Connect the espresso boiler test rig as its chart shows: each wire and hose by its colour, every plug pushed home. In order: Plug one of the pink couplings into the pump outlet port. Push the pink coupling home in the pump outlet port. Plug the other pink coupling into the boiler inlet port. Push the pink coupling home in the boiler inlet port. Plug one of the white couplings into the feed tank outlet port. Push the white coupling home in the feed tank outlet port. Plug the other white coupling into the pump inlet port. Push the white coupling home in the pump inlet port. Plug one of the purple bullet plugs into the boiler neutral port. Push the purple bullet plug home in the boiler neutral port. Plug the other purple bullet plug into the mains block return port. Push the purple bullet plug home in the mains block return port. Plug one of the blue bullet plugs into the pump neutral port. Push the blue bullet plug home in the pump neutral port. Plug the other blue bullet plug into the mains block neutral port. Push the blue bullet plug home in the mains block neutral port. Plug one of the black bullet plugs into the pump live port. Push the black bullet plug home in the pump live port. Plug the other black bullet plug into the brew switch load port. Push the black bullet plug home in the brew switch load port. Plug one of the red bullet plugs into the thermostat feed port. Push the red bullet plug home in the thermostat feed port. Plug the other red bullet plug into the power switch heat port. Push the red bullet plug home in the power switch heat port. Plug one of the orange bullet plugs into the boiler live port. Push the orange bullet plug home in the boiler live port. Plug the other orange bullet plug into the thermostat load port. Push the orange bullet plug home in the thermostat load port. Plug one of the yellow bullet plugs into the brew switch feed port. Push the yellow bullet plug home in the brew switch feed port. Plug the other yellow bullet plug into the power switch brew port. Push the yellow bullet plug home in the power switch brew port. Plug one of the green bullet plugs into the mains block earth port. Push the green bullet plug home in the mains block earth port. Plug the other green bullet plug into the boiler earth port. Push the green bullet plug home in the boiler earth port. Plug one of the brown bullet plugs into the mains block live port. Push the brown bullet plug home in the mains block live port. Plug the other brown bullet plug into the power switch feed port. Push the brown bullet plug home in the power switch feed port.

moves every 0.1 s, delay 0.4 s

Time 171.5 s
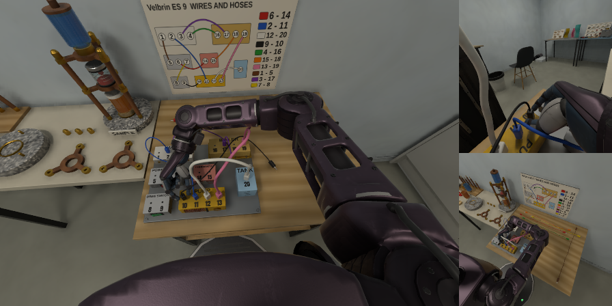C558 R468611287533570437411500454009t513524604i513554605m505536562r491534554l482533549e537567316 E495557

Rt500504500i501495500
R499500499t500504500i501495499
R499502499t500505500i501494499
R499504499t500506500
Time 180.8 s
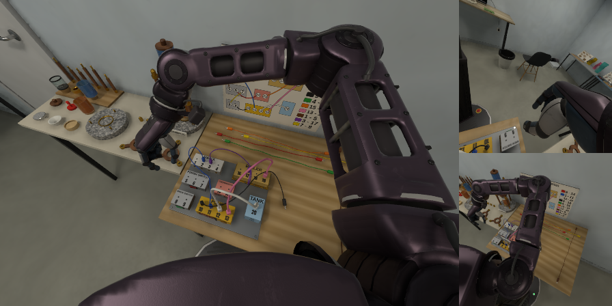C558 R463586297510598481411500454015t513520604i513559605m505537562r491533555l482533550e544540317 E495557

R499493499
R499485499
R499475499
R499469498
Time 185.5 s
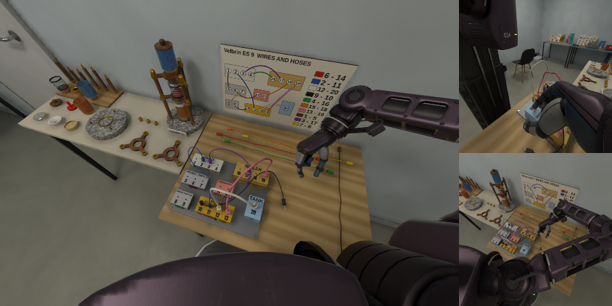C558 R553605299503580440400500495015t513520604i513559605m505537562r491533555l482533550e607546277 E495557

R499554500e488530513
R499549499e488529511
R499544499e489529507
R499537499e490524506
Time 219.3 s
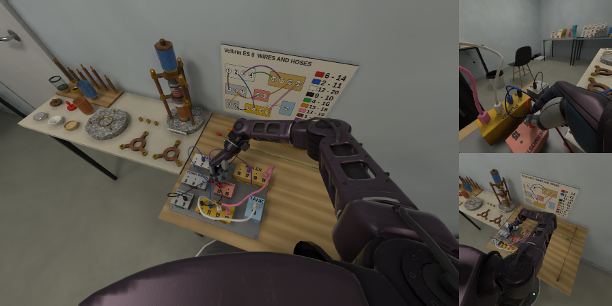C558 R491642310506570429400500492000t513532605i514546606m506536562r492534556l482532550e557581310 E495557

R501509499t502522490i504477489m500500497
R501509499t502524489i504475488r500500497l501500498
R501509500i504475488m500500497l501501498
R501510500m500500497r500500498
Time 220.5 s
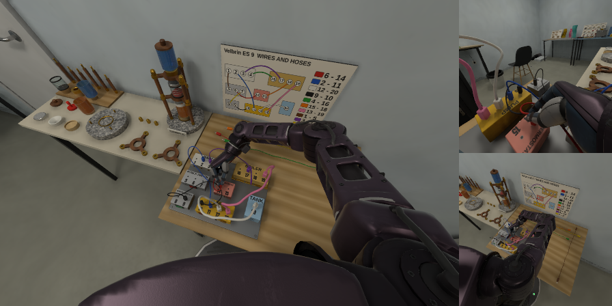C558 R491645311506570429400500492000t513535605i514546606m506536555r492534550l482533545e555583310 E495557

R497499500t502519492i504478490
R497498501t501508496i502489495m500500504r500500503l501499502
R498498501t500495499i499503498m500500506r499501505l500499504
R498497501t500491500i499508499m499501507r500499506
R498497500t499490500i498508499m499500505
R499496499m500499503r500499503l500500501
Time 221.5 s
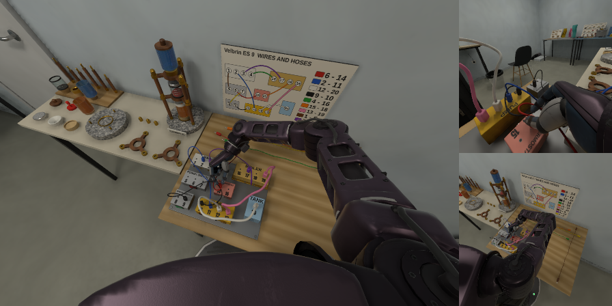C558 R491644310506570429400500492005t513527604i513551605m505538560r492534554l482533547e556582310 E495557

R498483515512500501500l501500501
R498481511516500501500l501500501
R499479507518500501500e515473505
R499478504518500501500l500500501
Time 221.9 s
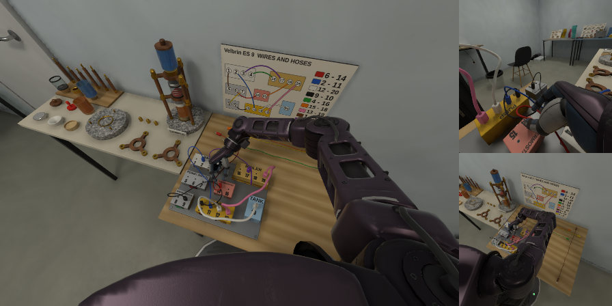C558 R490641312506571429400500492008t512525604i513554605m505537562r492534555l482533548e556580311 E495557

R499478503518500501500
R498478502518500501500
R499477502519500502500
R499477501518499502500
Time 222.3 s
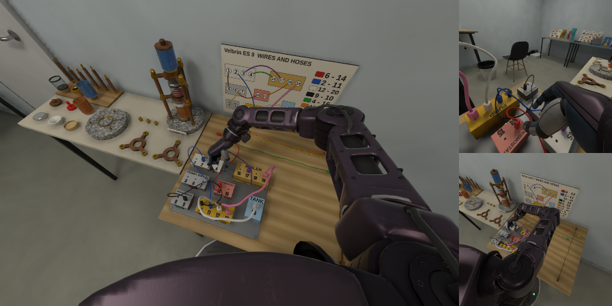C558 R490635318505582442400500492015t512520604i513559605m505537562r492534555l482533549e560572312 E495557

R499477501514504501500
R499479503508512500500e510471498
R500480504503519500500
R501480506500521500500
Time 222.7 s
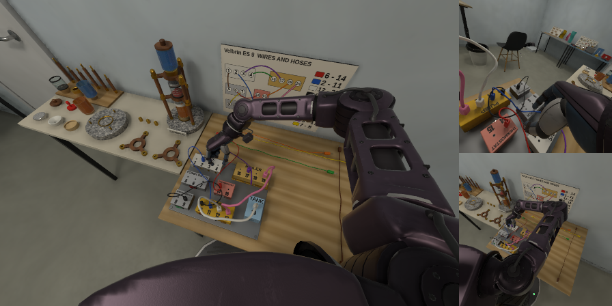C558 R490626321503594467400501492016t512520604i513559605m505537562r492534555l482533550e567562312 E495557

R501481508499522500500
R502484513499522500500
R502488517499522500500
R503491520499522500500
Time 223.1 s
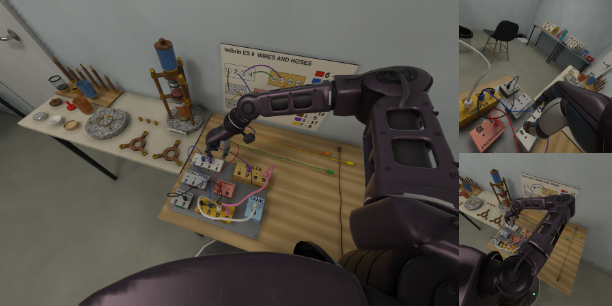C558 R490617322499598480400501505016t512520604i513559605m505537562r492534555l482533550e571550311 E495557

R503493521499522500500
R503494522499522501500e499490499
R503496522499522501500e501494499
R503497523499522501500
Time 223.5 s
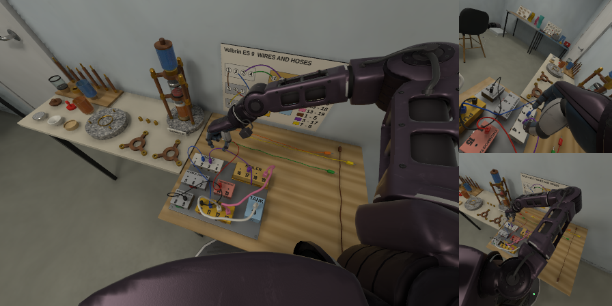C558 R490611326494598479405501530016t512520604i513559605m505537562r492534555l482533550e573541310 E495557

R504498524499522501500
R503498525499522501500
R504498526499522501500
R504498526499522502500
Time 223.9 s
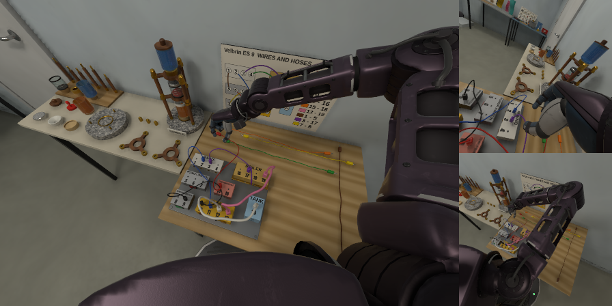C558 R492609336486597481419500559016t512520604i513559605m505537562r492534555l482533550e573537309 E495557

R504499528499522502500
R504500528499522503500
R504500529499521503500
R504500530500522503500
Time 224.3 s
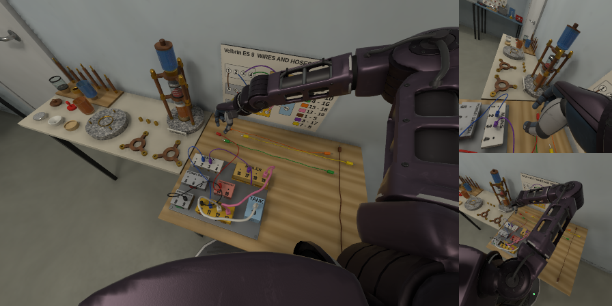C558 R493609344481597483437501578016t512520604i513559605m505537562r492534555l482533550e572538310 E495557

R504500531500521503500e490506505
R503500533500521504500
R502499535500521505500
R501500536500522506500
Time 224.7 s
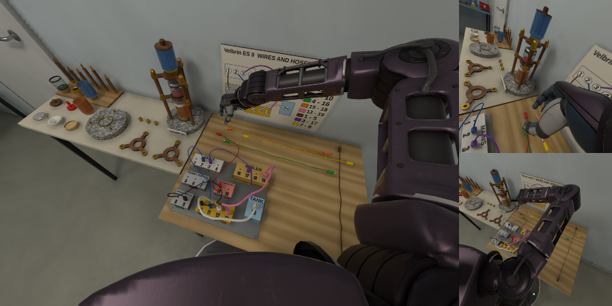C558 R495609357472595489465501594016t512520604i513559605m505537562r492534555l482533550e571542311 E495557

R495505530501522506500
R487517517501521507500
R483530504502520507500
R485542497503519508500e485537502
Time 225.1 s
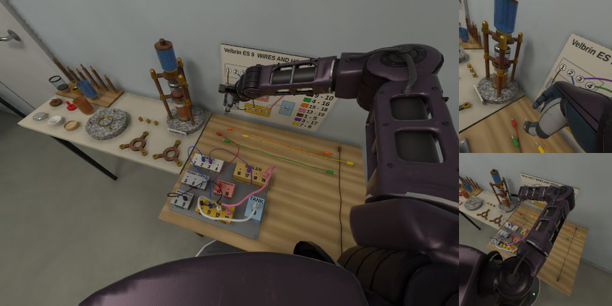C558 R496609370465594497492501600016t512520604i513559605m505537562r492534555l482533550e566545313 E495557

R489550495504518510500e487543499
R491555495505517511500e487550495
R492554495505514511500e487552492
R494552496505512511500e487551488
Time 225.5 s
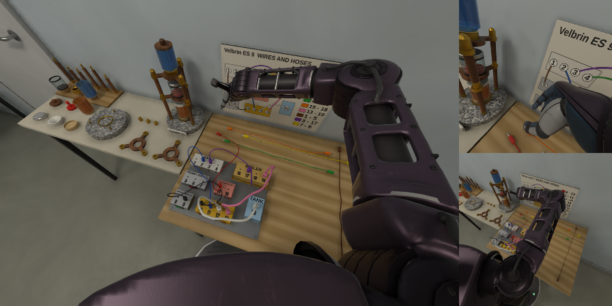C558 R493614379458590508520501598016t512520604i513559605m505537562r492534555l482533550e559553315 E495557

R495547496505509510500e488545486
R495541496505506509500
R496534497505503507500e491537484
R498527498503502505500e492530486
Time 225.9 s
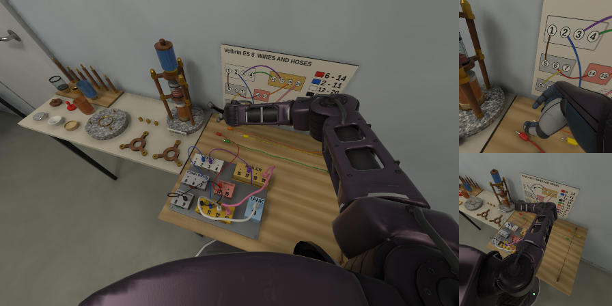C558 R489634378450583522541500591016t512520604i513559605m505537562r492534555l482533550e554571314 E495557

R499518499502501502500
R499508499
hold
hold
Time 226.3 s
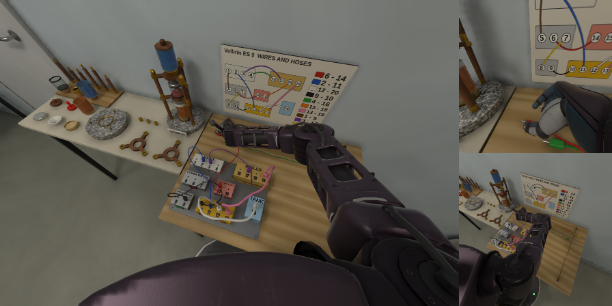C558 R487650377442575532549500587016t512520604i513559605m505537562r492534555l482533550e550587309 E495557

hold
R502504503500502500500t500503500i500497500
R503509506500503500500t501509498i501491498m500500498r500500498l500500499
R502512505500503500500t500504499i500496499m500499500r500500499l501500500e490512493
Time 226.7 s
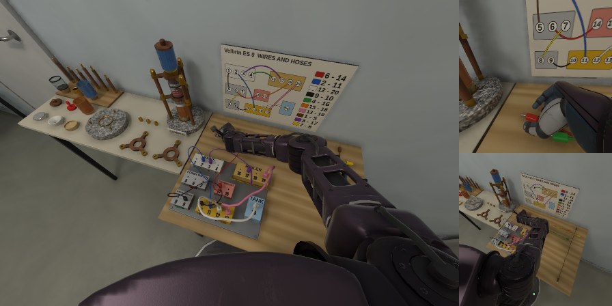C558 R487655377441574533549500587016t512520604i513559605m505537562r492534555l482533550e548591306 E495557

R501511501t500498501i500503501m500500501r500500501e492514493
R500508499r500500501l500500501
Rt500496501
hold
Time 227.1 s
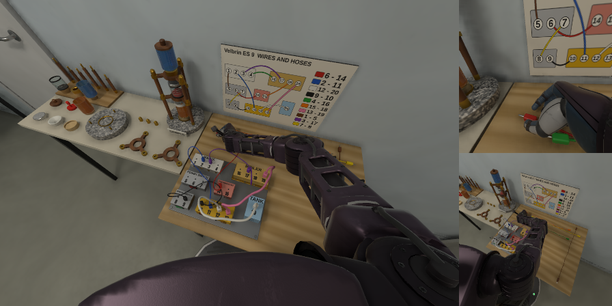C558 R488656379442574535551500586011t513523604i513556605m505537562r492534555l482533550e546592306 E495557

hold
Rt500506500i500494500
R499500499
Ri500493500
Rt500505500i500493500
Rt500504500i500493500
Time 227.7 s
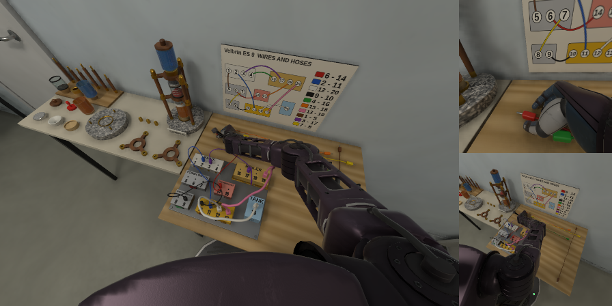C558 R488660379442573535552500585015t513521604i513559606m505537563r492534555l482533550e544596304 E495557

Rt500505500i501493499
Rt500503499i501494498
Rt501509497i502489496m500500498r500500498l500500498
Rt502515494i503485493m500500497l501500498
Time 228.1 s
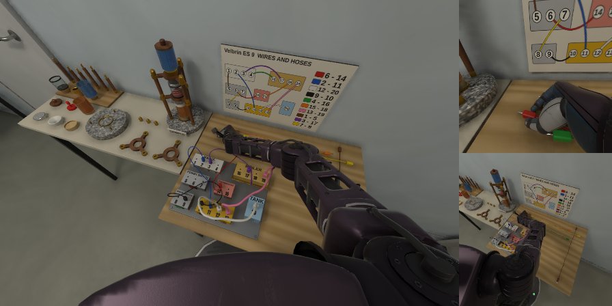C558 R488660379442573535552500585005t513527605i513551606m505537563r492534555l482533550e544596304 E495557

Rt502516494i503485494r500500497
Rt501517494i502484494m500500497l501500498
R500500499m500500497r500500498
Rt502515495r500500498l500500498
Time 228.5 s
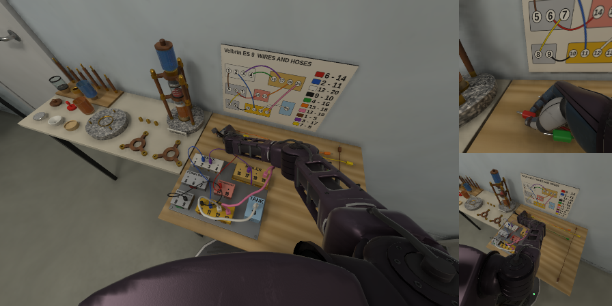C558 R488660379442573535552500585003t513527605i513548606m505537562r492534555l482533550e544596304 E495557

Rm500500497r500500498l500500498
R499500499
Rm500500498r500500498l500501498
Rm500500498r500500498
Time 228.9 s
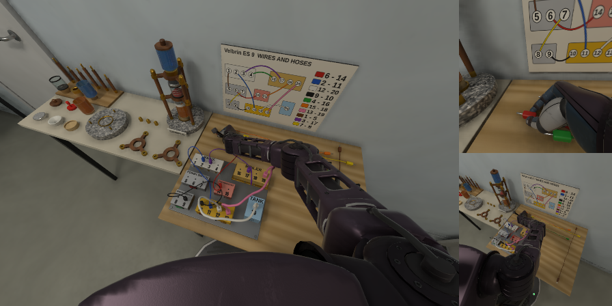C558 R488660379442573535552500585001t512529604i513548606m505537558r492533552l483533547e544596304 E495557

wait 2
R499491499t503515495m500501498r500501499l500501499
R499482499500499499500
R499473500499494497500
R499472499497488494500
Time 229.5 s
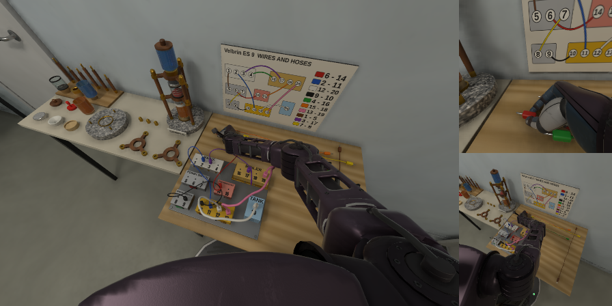C558 R488660379442573535552500585001t512529604i513548606m505537554r492533549l482534544e544596304 E495557

R499471499496483492500r500501499l500500499e517465517
R498472499496481491500
R498471499496481490500
R498472499496481489500
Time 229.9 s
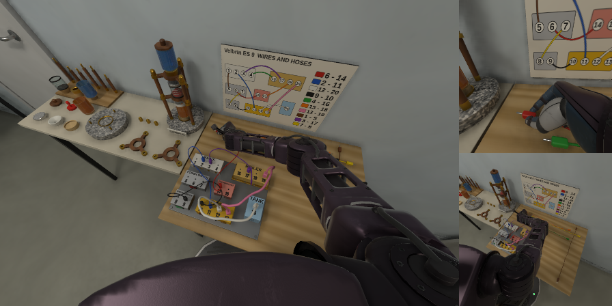C558 R488653379442575532548500588002t513528604i513548606m505538553r492534548l482535543e548593305 E495557

R497472498497481490500
R497472498498481490500
R497472498499481490500
R497472498500481489500e493458508
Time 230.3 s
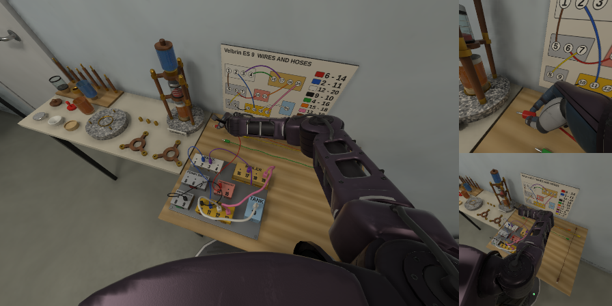C558 R488643378447583515526500597002t513528604i513548606m505538553r492535547l482535543e553580311 E495557

R496472496500481489500e492460506
R495472493501481489500e496466503
R495474490501481490500e499474502
R494476487502481490500
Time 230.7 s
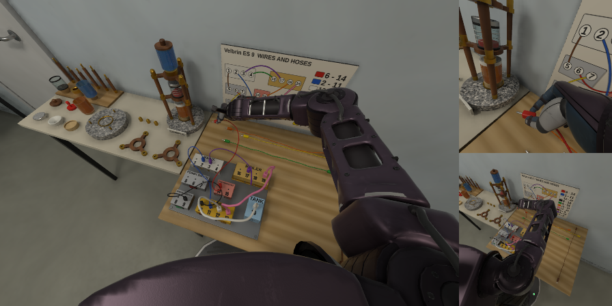C558 R487633378456590501501500600002t513528604i513548606m505538553r492535547l482535543e553565315 E495557

R493478485502481490500
R491480481503481490500
R491482479504481491500
R491484477505481491500
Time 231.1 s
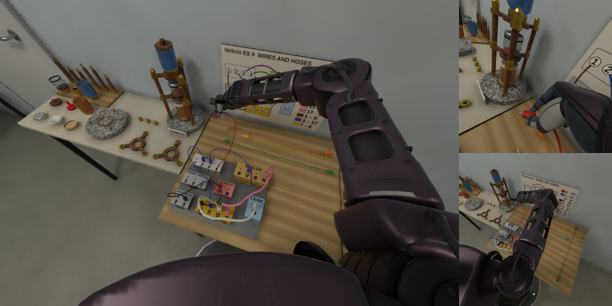C558 R486623375470595493477500597002t513528604i513547606m505538553r492535547l482535543e551552317 E495557

R491487477505482491500
R490489476505482491500
R490492474506481492500
R490494473506481492500e501494499
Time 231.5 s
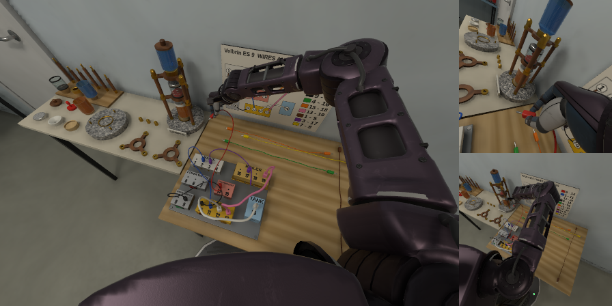C558 R484616368484598492453500588002t513528604i513547606m505538553r492535547l482535543e552544317 E495557

R490495473507481493500
R490496473507481493500
R490498472508481494500
R490499472508482494500
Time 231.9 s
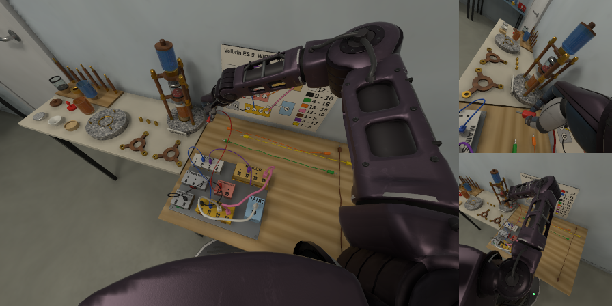C558 R481613359497600497433500574002t513528604i513547606m505538553r492535547l482535543e552539316 E495557

R490500472508482495500
R490500472509482495500
R490501472509481496500
R491502472509481496500
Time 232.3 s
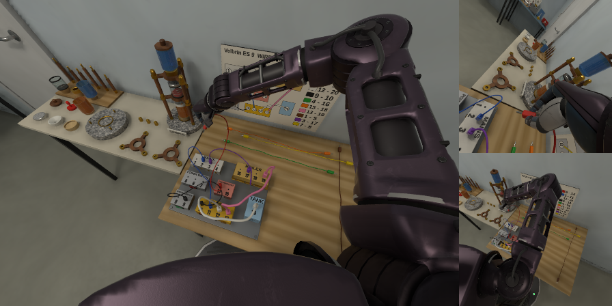C558 R478611351505600506418500558002t513528604i513547606m505538553r492535547l482535543e552537316 E495557

R491503472509481497500
R491504472510481498500
R491505473510481498500t501516494r499501500e498504501
R492506473510481499500e497506501
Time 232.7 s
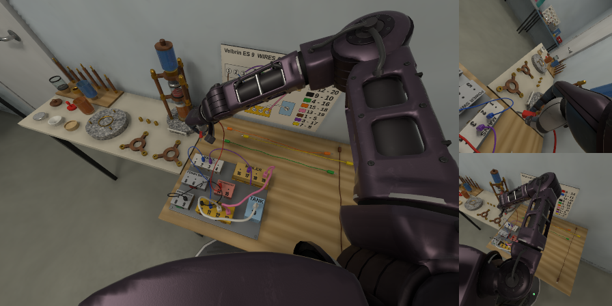C558 R475611341508598520407500537002t513528604i513547606m505538553r492535547l482535543e551536316 E495557

R492508474510482500500
R493511475510482500500
R494514477510482501500
R495516479509481501500
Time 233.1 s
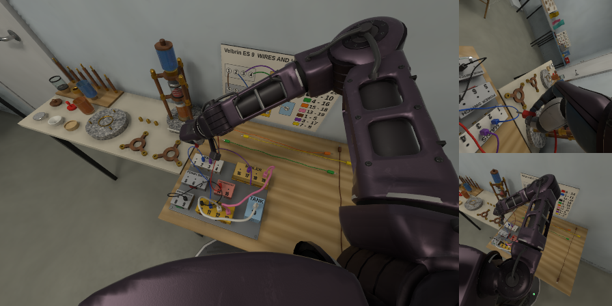C558 R471613330503593536400500509002t513528604i513548606m505538553r491535547l482535543e551537316 E495557

R496520482509481502500
R497523486510482502500
R498526489510482503500
R499526493509481504500
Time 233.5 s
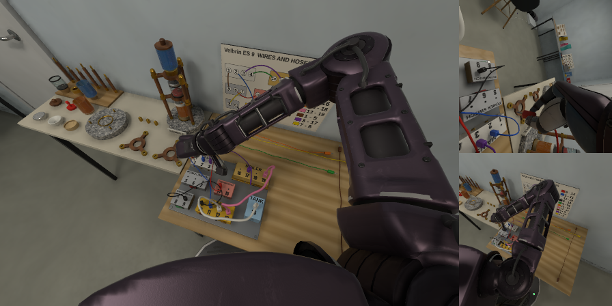C558 R469617322493588548401500484002t513529604i513548606m505538553r491536547l481535543e551542317 E495557

R500526495509481505500
R501527496509481505500
R501527496508482506500
R500526497507483506500
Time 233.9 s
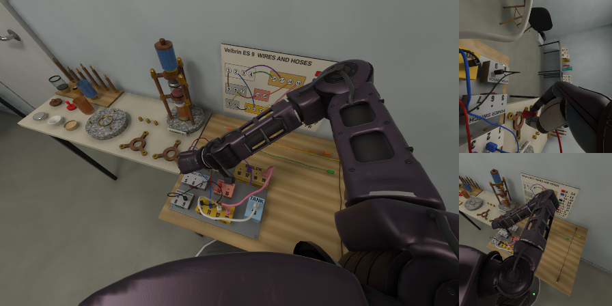C558 R467624317479581554407501464002t513529604i513548606m505538553r491536547l481535543e553553317 E495557

R500524498505488504500
R500520498503494502500
R499512499
R499505499
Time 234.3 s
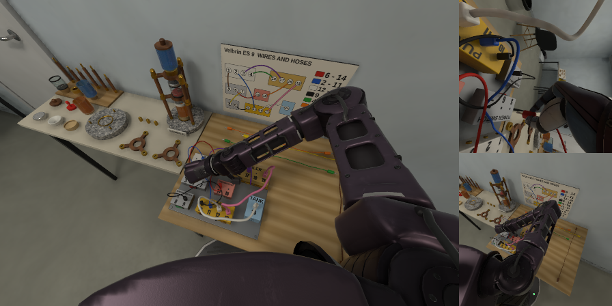C558 R467634316460573555419500442002t513529604i513548606m505538553r491536547l481535543e557564315 E495557

hold
hold
R498502500501500500500
R497504500
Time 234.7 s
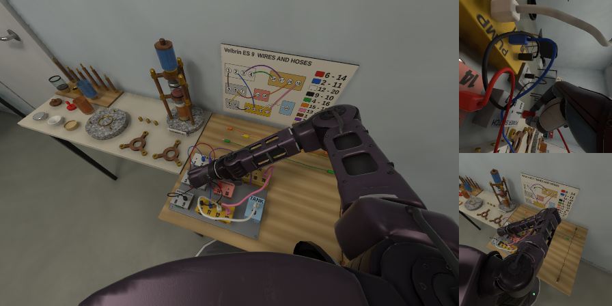C558 R467642315451569554426500433002t513529604i513548606m505538553r491536547l481535543e559573312 E495557

R497505500
R498504499
R499504499
R500504499
R500503500
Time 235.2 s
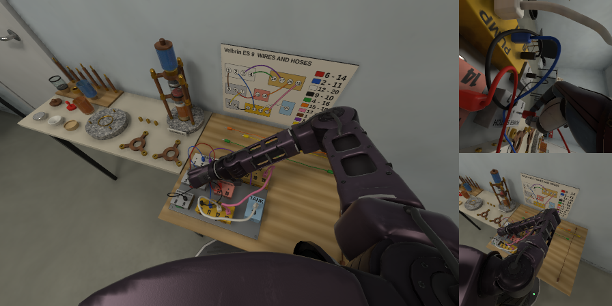C558 R467643315451568554426500433002t513529604i513548606m505538553r491536547l481535543e559574312 E495557

R499503499
R499502499
hold
hold
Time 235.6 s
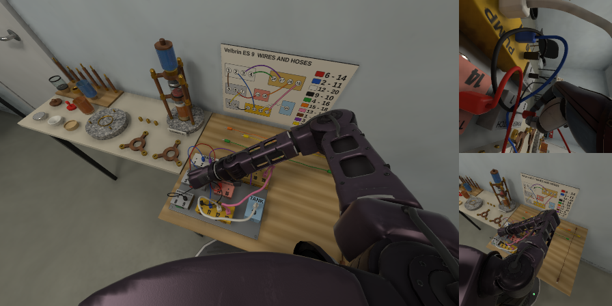C558 R467645315451568554426500433002t513529604i513548606m505538553r491536547l481535543e559576311 E495557

hold
R499501500t502516494i503482492
R499502500t503517494i504480491
R500504501
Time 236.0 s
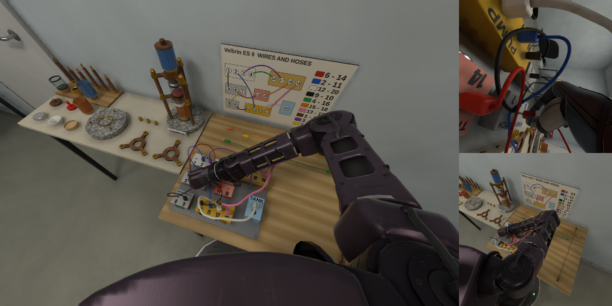C558 R467645315451568555426500433002t512529604i513548606m505538553r491536547l481535543e559577311 E495557

R501505502t503518494
R501506502500500500500
R500506501
hold
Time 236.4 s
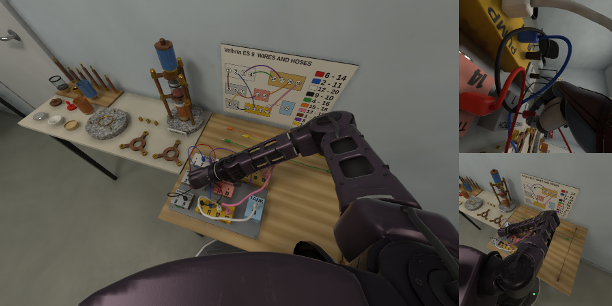C558 R466646316451568554426500433002t512529604i514548606m505538553r491536547l481535543e559577311 E495557

hold
hold
Rt502509497i502490496
R500501500t501500500i500499500
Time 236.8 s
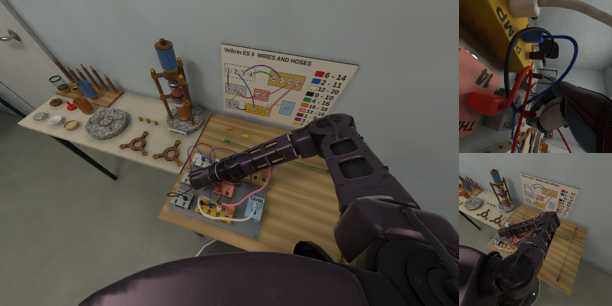C558 R467647316451568554426500433002t512529604i513547606m505538552r491536547l481535543e559578311 E495557

R500500500t500498500i500502500
Rt500496500i499504500
R499499499t500495500i499506499m500500502r500500501l500500501
R499497499t501496500m500497504r500499504l501498504
R499491500t501500500m500500504r500499503l500499503
R498486502t501507500i501495500m500499508r500498507l501498506
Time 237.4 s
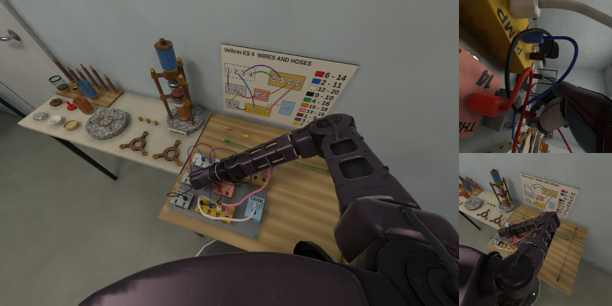C558 R467647316451568554426500433004t512527605i513549606m505538552r491536547l481535543e560578310 E495557

R498486501i501495500
R498489500t500506500i501494500m500500505
R499494499t500505500i500494500
Rt500505500i500495500
